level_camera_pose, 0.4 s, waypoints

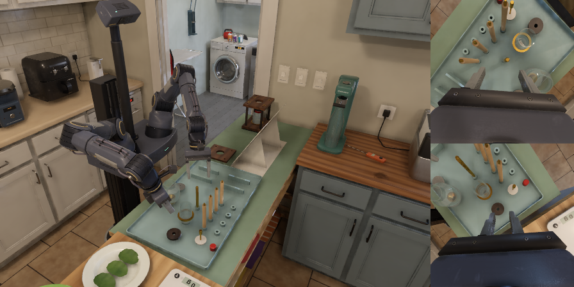R -157 759 813, 33 92 20, 51 0 -86, 31. L -58 787 1041, 5 94 -34, -99 0 -15, 75. Base. Camera 1817, 1 51 86, 100 -2 0
R461690453533592520551500414031 L485697510505594466401500485075 B500500500

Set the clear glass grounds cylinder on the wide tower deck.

L472708481501593462400500499075
